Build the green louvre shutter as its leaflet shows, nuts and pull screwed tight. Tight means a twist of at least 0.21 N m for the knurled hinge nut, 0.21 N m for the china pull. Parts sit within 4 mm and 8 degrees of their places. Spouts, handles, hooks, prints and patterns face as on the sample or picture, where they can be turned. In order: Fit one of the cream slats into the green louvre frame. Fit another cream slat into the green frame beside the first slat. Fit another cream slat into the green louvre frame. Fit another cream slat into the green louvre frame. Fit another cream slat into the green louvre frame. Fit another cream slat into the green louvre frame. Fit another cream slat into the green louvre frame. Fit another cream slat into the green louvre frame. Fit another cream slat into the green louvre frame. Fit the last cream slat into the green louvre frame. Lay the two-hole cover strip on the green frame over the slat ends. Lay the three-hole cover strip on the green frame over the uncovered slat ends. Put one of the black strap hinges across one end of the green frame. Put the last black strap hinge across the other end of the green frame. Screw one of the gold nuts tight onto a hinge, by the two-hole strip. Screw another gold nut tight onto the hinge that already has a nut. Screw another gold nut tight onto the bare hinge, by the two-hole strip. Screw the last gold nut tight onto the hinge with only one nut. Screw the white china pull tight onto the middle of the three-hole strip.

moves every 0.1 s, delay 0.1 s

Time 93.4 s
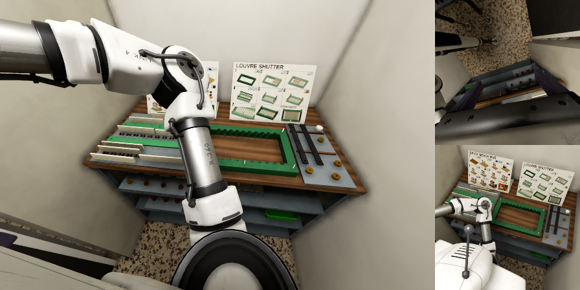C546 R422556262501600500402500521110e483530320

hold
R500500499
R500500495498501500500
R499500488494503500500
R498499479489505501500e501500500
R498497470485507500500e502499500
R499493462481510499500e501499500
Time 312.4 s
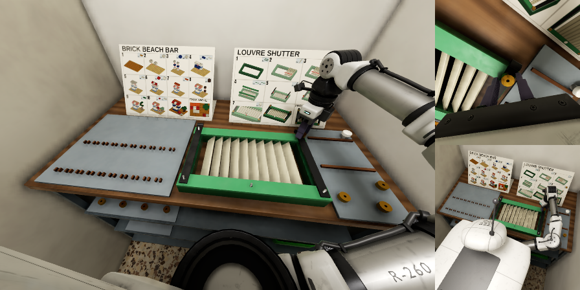C546 R577592352500600500582500557034e587542262

hold
hold
hold
hold
R500500500500484500500
R500500500500466500500
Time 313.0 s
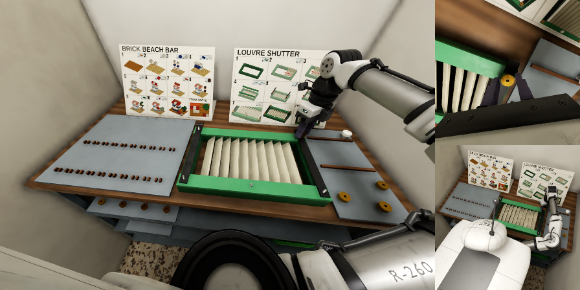C546 R577592352500600500587500550034e586541262

R500501500500451500500e506514502
R500500501500443500500
R500500500500439500500e506517503
R500500500500439500500
R500500500499439500500e504514504
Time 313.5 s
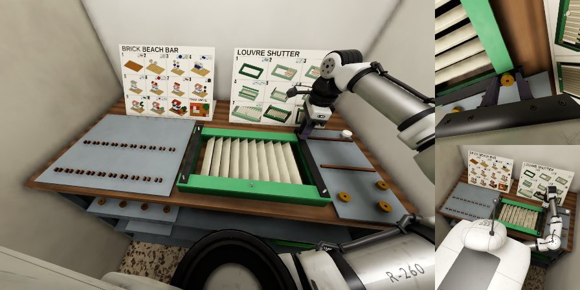C546 R577592352500600501503499600034e590550263

R500500500499439500500
R499500500500439500500e503512504
R500501500500439500500e502508502
R500500500500439500500e499497500
R500500500499439500500
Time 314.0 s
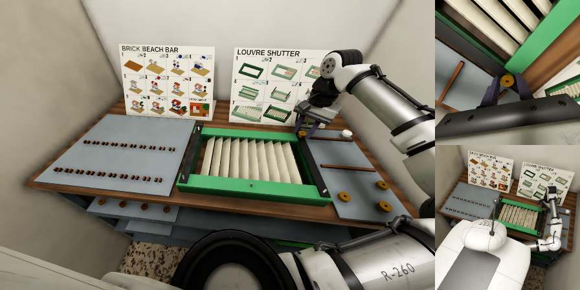C546 R577592352500600500420500560034e591555264

R500500500499439500500e501505501
R500500500500438500500e499497500
R500500500500438500500e499496499
R500500499500439500500e500500500
R500500500500439500500e500498500
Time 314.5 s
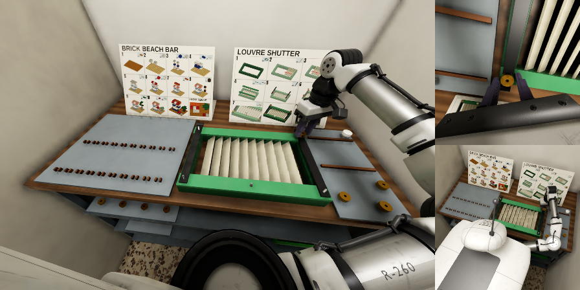C546 R577592352500600500414500449034e591554265

R500500500500439500500e500500500
R500500500500439500500e501504501
R500501500500439500500e500500500
R500500500500438500500e500499499
R500499500500438500500e501504500
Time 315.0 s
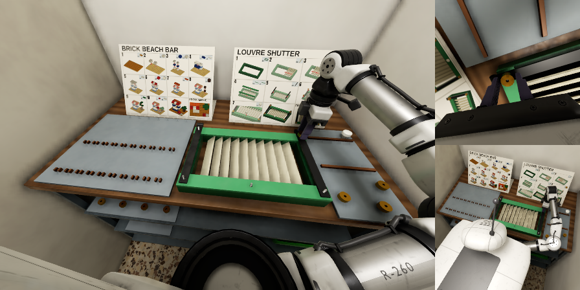C546 R577592352500600500492500400034e591555265

R500500500500439500500e499497501
R500501501500439500500e499497499
R500500500500439500500
R500500500500440500481e503512503
R500500500500446500500
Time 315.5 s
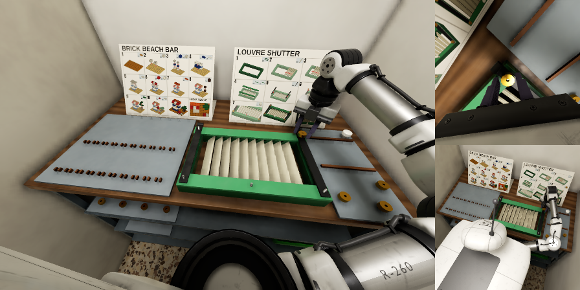C546 R577592352500600500589500453034e591557265

R500499500500455500500e501506503
R500501500500473500500
R500501501500489500500
hold
hold
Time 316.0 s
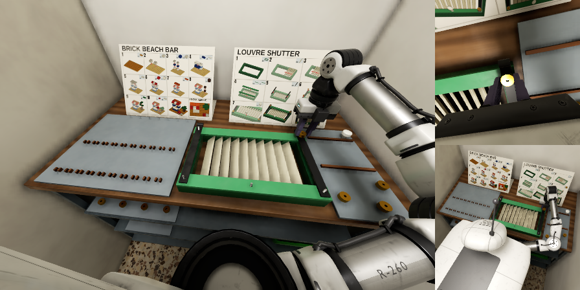C546 R577591352500600500600500495026e592559266

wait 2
R500501500500517500500e497484494
R500501500500534500500e495476493
R500500500500549500500
R500500500500556499500e496485496
R500500500500561499500
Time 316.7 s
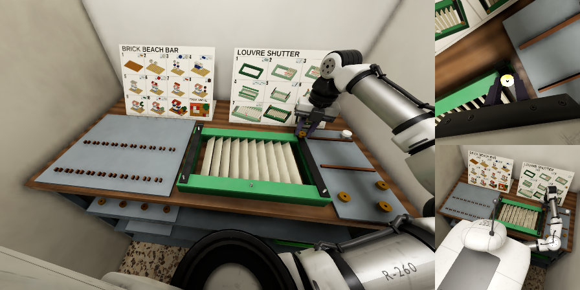C546 R577592352500600500585500448025e590551264

R500500500500562500500
R500500500500561500500
R500500500500561500500e495486497
R500500500500561500500
R500500500500562500500e497493499
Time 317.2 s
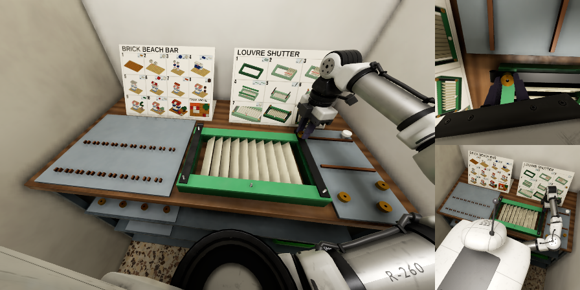C546 R577592352500600500495500400025e588545262

R500500500500561500500e501503500
R500500500500561500500
R500500500500561500500e500500500
R500500500500562500500
R500500500500562500500e500501500
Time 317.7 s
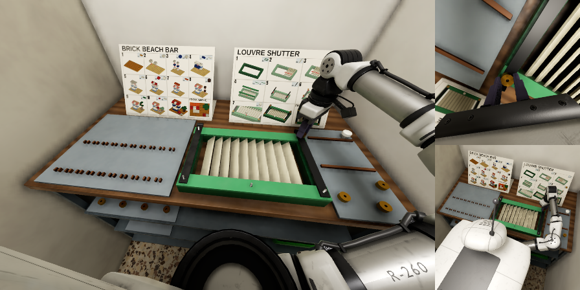C546 R577592352500600500410500456025e588545262

R500500500500561500500e501503500
R500500500500561500500
R500500500500561500500e501502500
R500500500500562500500
R500500500500561500500e502504500
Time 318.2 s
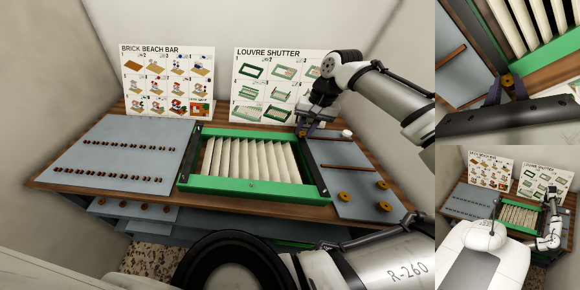C546 R577592352499600500418500557025e588545262

R499500500500561500500
R499500500500561500500e501502500
R499500500500562500500e500500500
R500500500500562500500
R500500500500561500500e500500500
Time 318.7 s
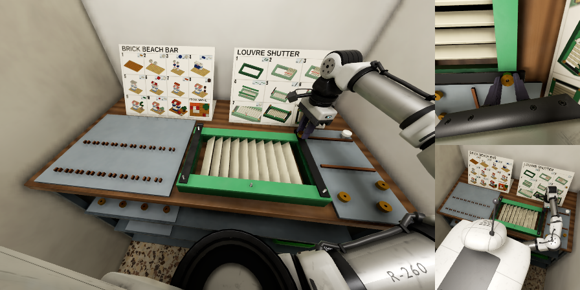C546 R577592352500600500500500600025e588546262

R500500500500560500510
R499500500500554500509
R499500500500545500500
R500500500500527500500
R501500500500511499500
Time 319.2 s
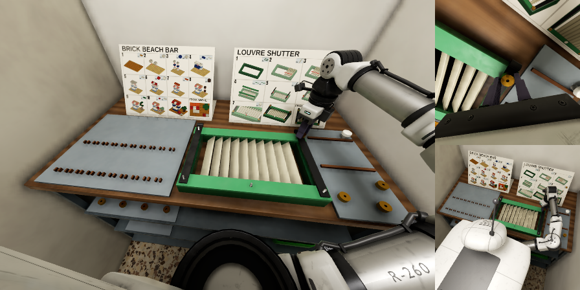C546 R577592352500600500585500552035e587543262

hold
R500500500500500500500
hold
R500500500
hold
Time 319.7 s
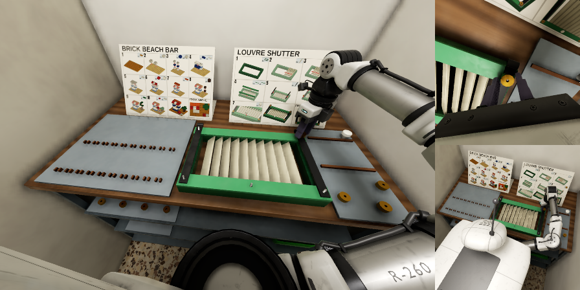C546 R577592352500600500588500548034e587543262

hold
R500500500500483500500
R500500500500465500500e503508501
R500501500500450500500
R500500500500443500500e505514503
R499500500500439500500
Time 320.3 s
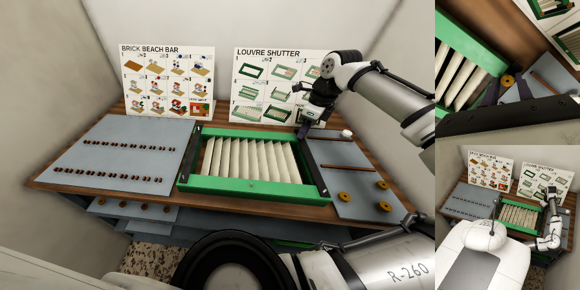C546 R577592352500600500553500585034e589547263

R500500500500438500500e505515504
R500500500500438500500
R500500500499438500500e503513505
R500501500499438500500
R500500500500438500500e500500501
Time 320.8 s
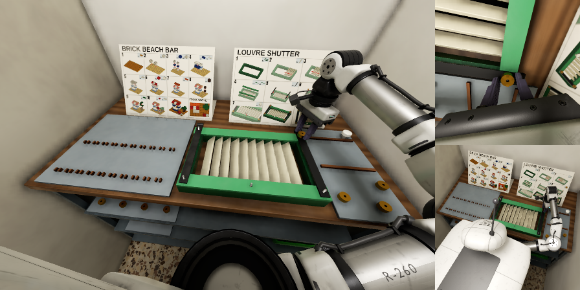C546 R577592352500600500460500592034e591554264

R500500500500438500500e499496500
R500499500500438499500
R500501500500438500500e499497500
R500501500500438500500
R500499499500439500500e500500500
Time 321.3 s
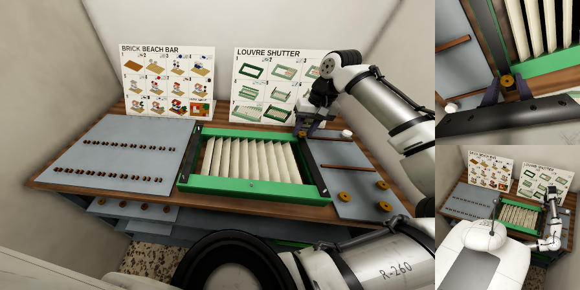C546 R577592352500600500400500497034e591554264

R500500500500438500500e499497500
R501500500500438500500e499496500
R500499500500438500500
R500500500500438500500e500499500
R500501500500438500500e499496500
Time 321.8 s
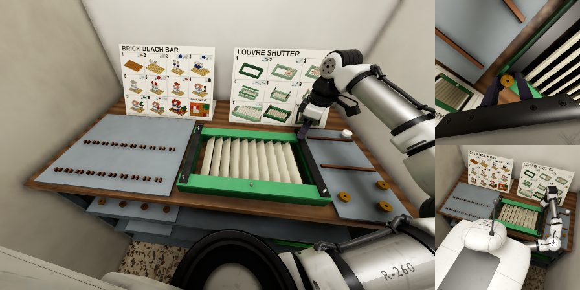C546 R577592352500600500455500411034e591555265

R500499500500438499500e500499500
R500500500500439500481e499497501
R500501500500445500500
R500500499500455500500e500501501
R499500500500473500500
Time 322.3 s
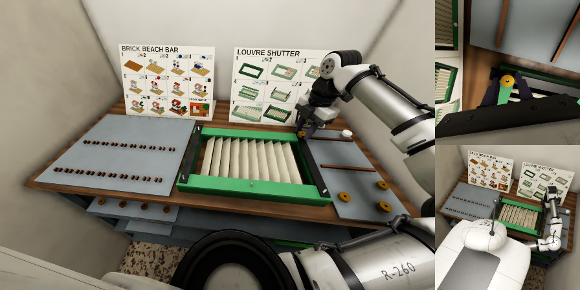C546 R577592352500600500546500411034e591554264

R500500500500489500500
hold
hold
hold
hold
R500500500500517500500
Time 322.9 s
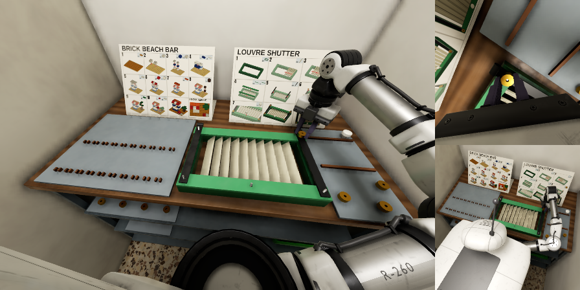C546 R577592352500600500566500425025e591555265

R500500500500535500500e498492498
R500500500500550500500
R500500500500557500500e496486497
R500500500500561500500
R500500500500562500500e495483496
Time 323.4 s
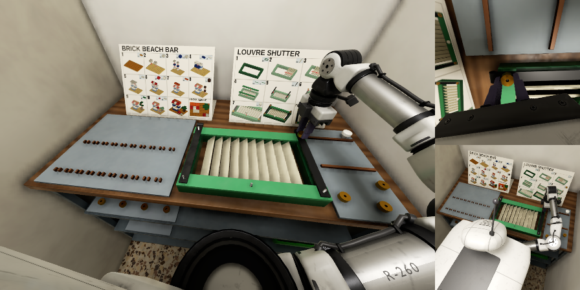C546 R577592352500600500489500401025e590550263

R500500500500562500500
R500500500500562500500
R500500500500562500500e498496499
R500500499500562500500
R500500499500563500500e501502500
